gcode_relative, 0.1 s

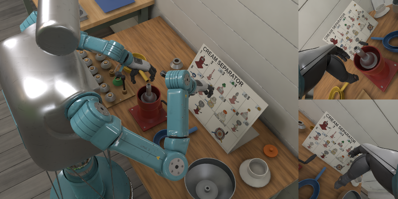R 480 -207 290, 0 0 -100, 100 0 0, 96, tips 15 -12 123, 21 106 124, 4 106 125. L 395 61 191, 4 -1 -100, -95 32 -4, 64, tips 15 -7 124, 21 -86 126, 4 -86 126. Base. Camera -68 -804 1333, 30 53 -80, 86 -51 -1

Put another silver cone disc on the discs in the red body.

T2 G91 G1 X-2.8 Y22.1 Z-6.9 A0.1 B0.2 C-1.1 S64.7
